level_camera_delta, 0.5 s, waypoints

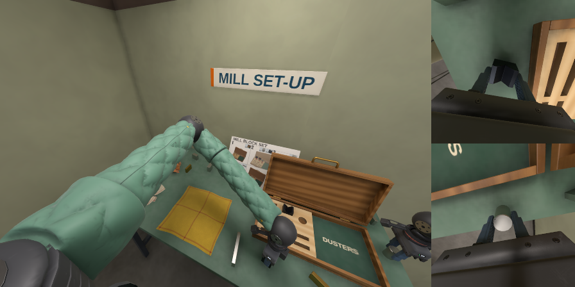R 745 715 267, 0 100 0, 42 0 91, 36. L 220 716 253, 0 100 0, 68 0 74, 50. Base. Head 22 32. Camera 1611, 0 54 84, 100 1 0

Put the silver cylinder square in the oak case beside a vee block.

R500500500500500500490 L502436505500500500490 B500500500
